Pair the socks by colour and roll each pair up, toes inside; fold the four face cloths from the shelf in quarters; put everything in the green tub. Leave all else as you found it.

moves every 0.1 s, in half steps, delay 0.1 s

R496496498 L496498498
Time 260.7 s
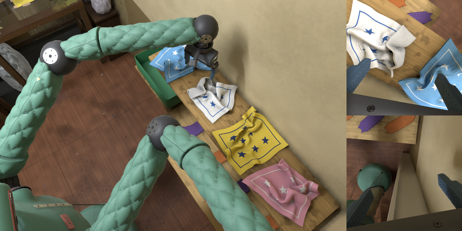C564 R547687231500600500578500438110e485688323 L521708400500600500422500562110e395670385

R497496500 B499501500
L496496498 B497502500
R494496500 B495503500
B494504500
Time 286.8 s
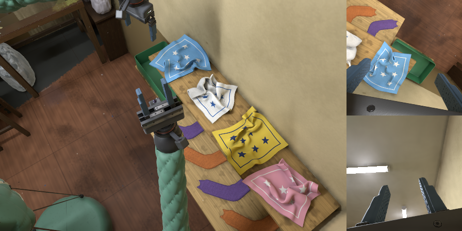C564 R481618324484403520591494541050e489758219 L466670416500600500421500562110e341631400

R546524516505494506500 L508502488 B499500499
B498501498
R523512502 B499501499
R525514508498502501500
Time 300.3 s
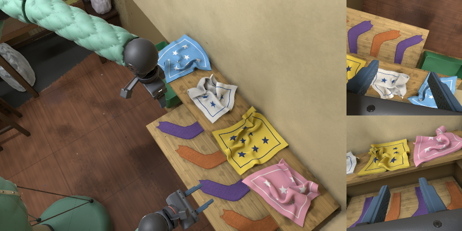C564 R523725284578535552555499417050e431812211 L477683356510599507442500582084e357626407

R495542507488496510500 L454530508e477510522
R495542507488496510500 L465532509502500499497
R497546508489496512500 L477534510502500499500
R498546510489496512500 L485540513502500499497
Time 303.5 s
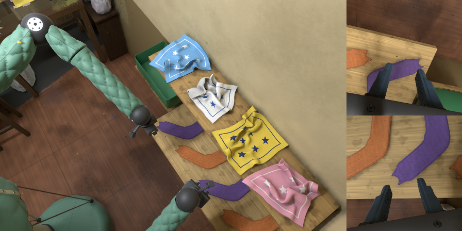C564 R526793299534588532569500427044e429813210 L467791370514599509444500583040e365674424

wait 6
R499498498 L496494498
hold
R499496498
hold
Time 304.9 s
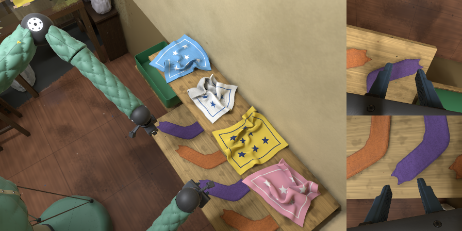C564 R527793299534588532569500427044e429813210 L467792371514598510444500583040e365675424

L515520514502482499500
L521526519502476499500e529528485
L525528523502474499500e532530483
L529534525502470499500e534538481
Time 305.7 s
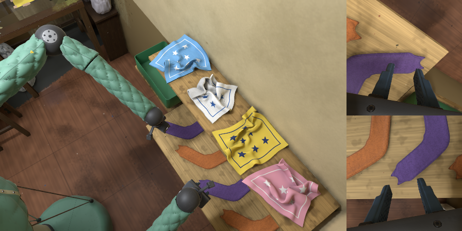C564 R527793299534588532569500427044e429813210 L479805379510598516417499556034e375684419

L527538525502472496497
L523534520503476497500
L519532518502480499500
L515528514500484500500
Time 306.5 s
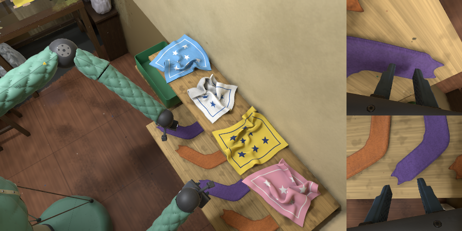C564 R527793299534588532569500427044e429813210 L487819386507598520406500533031e383696413

L500512503e515526487
L498512501e515524487
Re505498509 L500512500e512524490
L500510500e508524491
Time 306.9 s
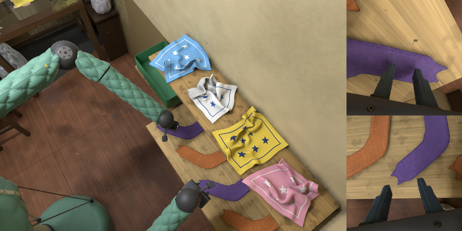C564 R527793299534588532569500427044e429814210 L487823386507598520406500533031e384698412

L498504501e512524490
L494506500e512526490
L497502500e511522491
Re507494508 Le509516492
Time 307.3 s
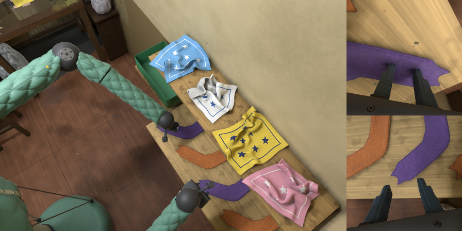C564 R527793299534588532569500427044e429814210 L488824386507598520406500533031e384700412

R497500500
L498492501499500498497
hold
L497496500500500500500
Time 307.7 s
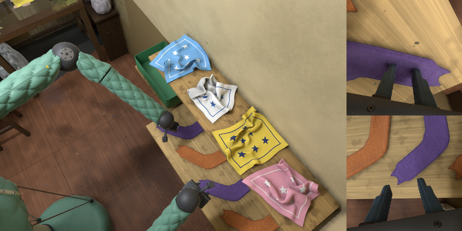C564 R527793299534588532569500427044e429813210 L488825386508598520406501533028e384700412

hold
hold
hold
L498498501500500500503
L498500501
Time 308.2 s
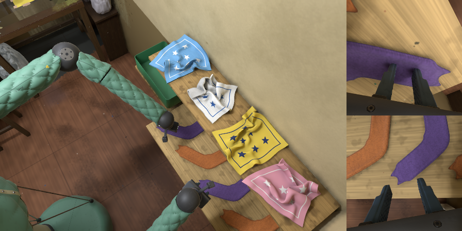C564 R527793299534588532569500427044e429813210 L488825386507598520406500533028e384699412

L497502500
hold
L493498501500500500497
L491496502
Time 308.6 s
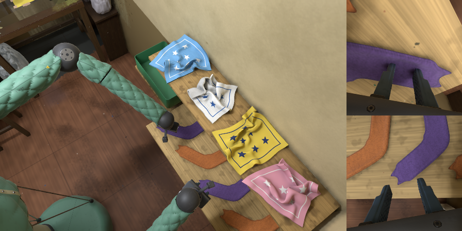C564 R527793299534588532569500427044e429813210 L488825386507598520406500534031e384700412

L486498502500502500500
L483498502500504500500e491528508
Re505496509 L477498501500506500500e482532516
L474498504e477530517
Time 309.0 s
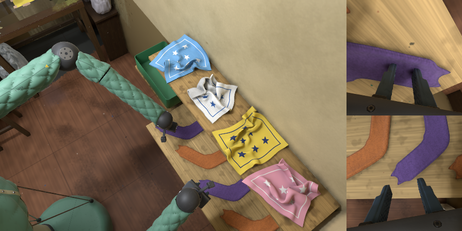C564 R527793299534588532569500427044e429814210 L486825386507598520406500535028e382701413

L481496503500502500500
L490500501500502500503
L498496501500500500503
L500496500500500500503
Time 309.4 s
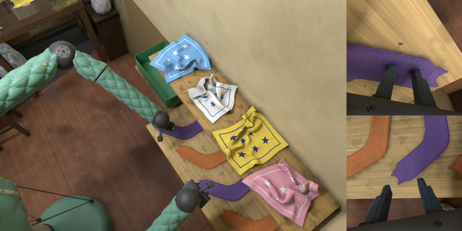C564 R526793299534588532569500427044e429813210 L482825387508598519407500537031e379703416

L499498498500500500497
L497498500
hold
hold
hold
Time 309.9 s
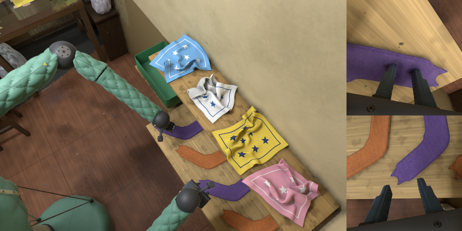C564 R527793299534588532569500427044e429813210 L483825387507598519407500537028e379703416

L486496502499502498500
L471496504499506498503
L463496506500508500500
L463498503500508500500
L464498504500508500497
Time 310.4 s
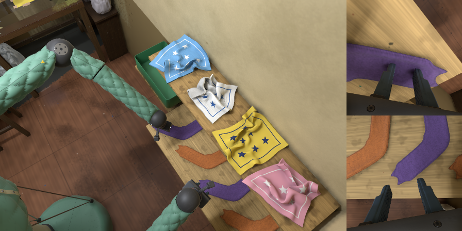C564 R527793299534588532569500427044e429813210 L477825387509598519409500541031e374701420

L466498503500508500500e491502508
L466498503500508500500
L469496503500506500500
L469496503500506500500
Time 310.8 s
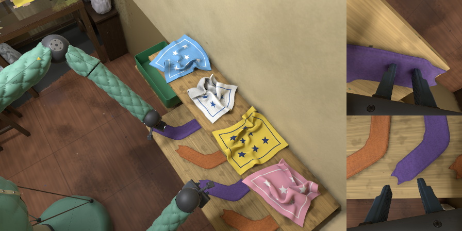C564 R527793299534588532569500427044e429814210 L471825388510598518411500546028e369699424

L470498502500506500500
L474498504500506500500
L480498501500504500503
L486498502
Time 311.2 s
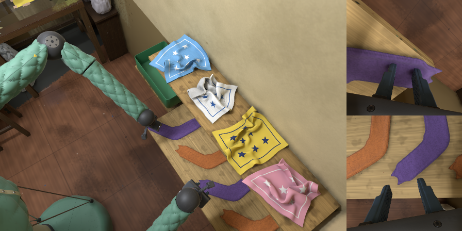C564 R527793299534588532569500427044e429814210 L466825389511598518413501549028e366699426

L490498501500502500500
hold
L497496500500500500497
L497496500
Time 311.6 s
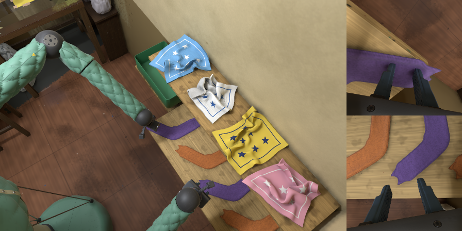C564 R527793299534588532569500427044e429814210 L464825389511598518414501551031e365699427

hold
hold
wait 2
L496498501
L494498502500502500503
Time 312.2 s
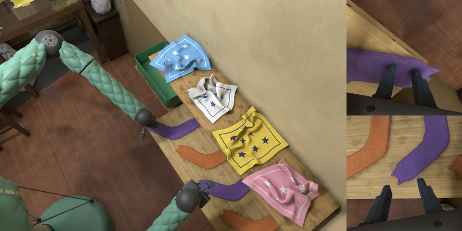C564 R527793299534588532569500427044e429814210 L464825389511598518414500550028e365698427

L490498504
L487498506500502500500e491522505
L484498509500502500497e482532510
L482498510500502500500e482532510
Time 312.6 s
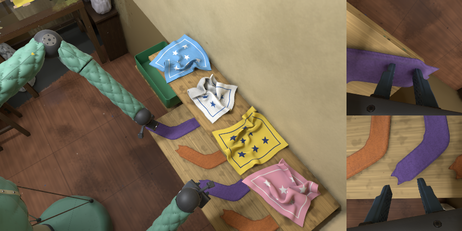C564 R527793299534588532569500427044e429813210 L462825390511598518415500552028e361700429

L485500510500502500500e485524507
L488498508500502500500e493514504
L490498506500502500500e500508500
L490500504
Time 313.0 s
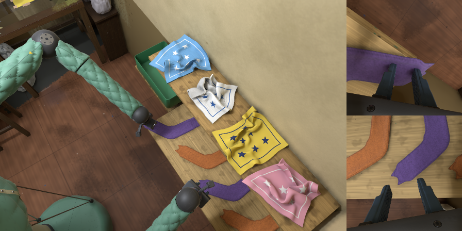C564 R526793299534588532569500427044e429813210 L459826392511598517415500553028e359702431

L494498502500502500503
L497498500
hold
L499498498500500500497
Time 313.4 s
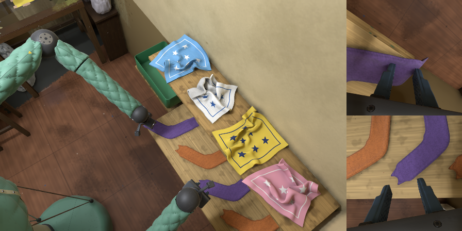C564 R526793299534588532569500427044e429813210 L459826393511598517416500554031e357702431

hold
hold
hold
hold
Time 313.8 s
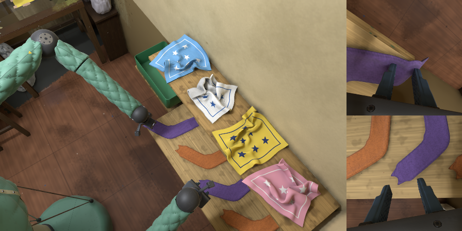C564 R527793299534588532569500427044e429813210 L459826393511598517416500554028e358702431

hold
L497498500500500500503
hold
hold
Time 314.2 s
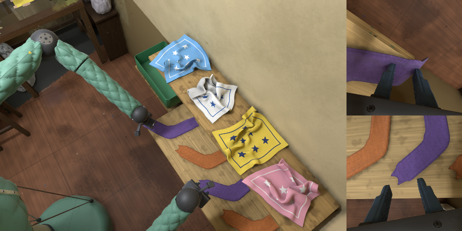C564 R527793299534588532569500427044e429813210 L459826393511598517416500554031e357702431

L499498498502500499497
hold
hold
hold
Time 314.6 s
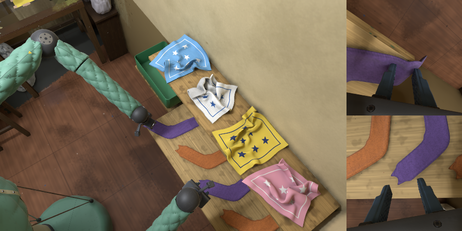C564 R526793299534588532569500427044e429813210 L459826393512598518416501554028e357702431

hold
hold
hold
L497498500500500500503
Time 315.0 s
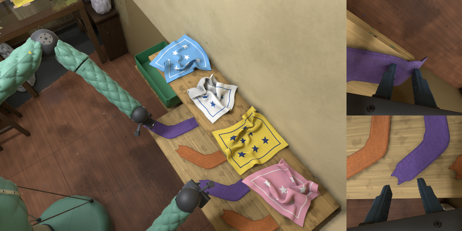C564 R527793299534588532569500427044e429813210 L459826393512598518416501554028e357702431

L497496500
R503498497 L497488497
R507500496502498499500 L497478497500500500497
R515502493503500497500 L495464497
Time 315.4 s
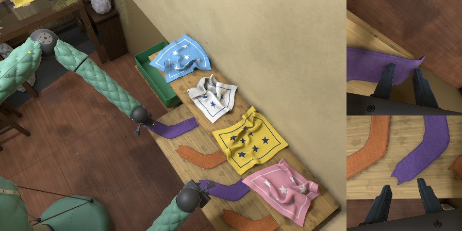C564 R527793299534588532569500427044e429813210 L459824392512598517416501554031e357702431

R521506487503500495500 L493454498
R528508484505500493500 L495454497e500478500
R534510484506500495500 L496460495500500500503
R539512484506500495500 L502466493500502500500
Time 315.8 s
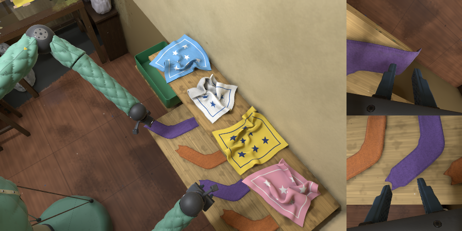C564 R533796296537586536569500428044e429813207 L458815392512598517416501554028e355695433

R542514485506500492500 L508474488502504499505
R544514483506500492500 L517478477503510497500
R545516482506500492500 L527478467503516497500
R545514485506500492500 L533478456505522496500e544500475
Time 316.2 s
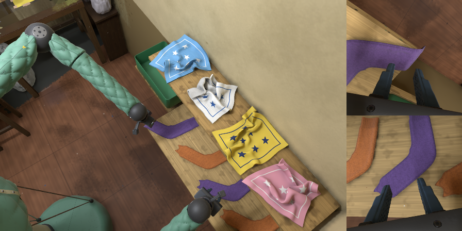C564 R542799293541583539569500428044e429813206 L461811388514597518419501558033e356694432

R543516489508500493500e509496508 L541480446506524495503e550496470
R542512493508500493500 L547480441506528492500e555500466
R537516497505500493500e515504514 L552484434506530492500e554506464
R535506504505502493500 L559476431505534490500e560502459
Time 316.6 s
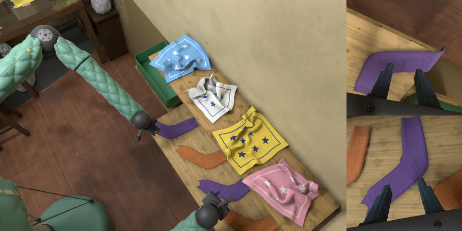C564 R552803291544579543569500428044e430812205 L470808377521596519431501573036e364692427

R526514509 L555486429506534492503e557506459
R527504513503500497500 L559482428505534490500e556504457
R524506516502500496500 L559486425505534490500e559510455
R525508520502500496500e517486525 L559488428506534492500e556514454
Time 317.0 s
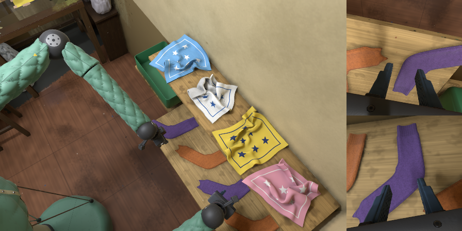C564 R559806293547576545569500428044e432811208 L485804360533593515454501589039e378690417

R527506522e522486529 L556488430506532492503e553514454
R528512523502500499500 L554496435503530492500e549522455
R534504524503500497500 L553490441502526493500e544514456
R532508525e526482533 L550496441502526493500e544520456
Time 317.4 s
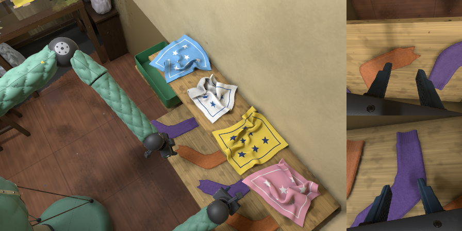C564 R565808298548575546569500428044e435809211 L496803347539591511472500596042e385691410

R534508524502500499500e524476534 L548500443502524493500e541526459
R535502525502500496500e517474525 L553502441501526492500e543528455
R532510525e526478536 L554512440499528493500e543538452
R533506527 L561514439498528491500e545542448
